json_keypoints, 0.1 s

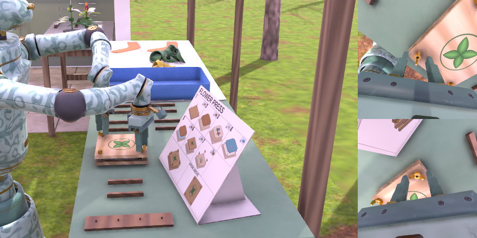R 586 -167 68, 1 1 -100, -41 -91 -1, 40. L 443 -22 70, -1 0 -100, 51 -86 0, 39. Base. Camera 562 -1607 735, 10 93 -37, 100 -10 2
{"right": {"points": [584.7, -167.6, 188.2, 598.2, -139.6, 68.5, 573.6, -194.2, 67.9]}, "left": {"points": [443.8, -21.2, 189.8, 458.3, -47.0, 69.8, 428.0, 3.9, 69.8]}, "base": [0.0, 0.0, 0.000]}

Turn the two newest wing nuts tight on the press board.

{"right": {"points": [584.9, -167.9, 187.5, 583.7, -137.2, 67.7, 589.2, -196.8, 67.3]}, "left": {"points": [443.9, -21.5, 189.6, 458.4, -47.2, 69.5, 428.1, 3.7, 69.6]}}
